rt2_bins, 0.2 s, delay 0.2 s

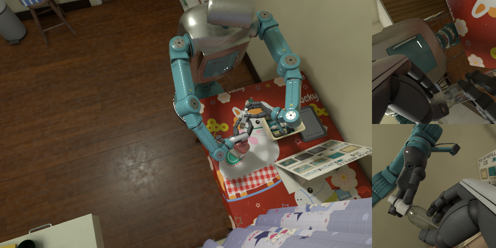R 523 -50 948, -81 59 -2, 57 80 20, 23, tips 15 27 124, 22 66 125, 5 64 125. L 504 -39 998, -30 -85 -43, 86 -44 27, 16, tips 16 -29 124, 16 -61 125, 4 -58 125. Base. Camera 834 -537 2061, -34 17 -93, 39 92 3

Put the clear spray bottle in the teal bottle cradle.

0 128 128 128 128 128 128 233 128 128 128 128 128 128 128 128 128 128 128 129 127 128 131 252 127 131 130 128 127 128 128 127 128 128 128 128
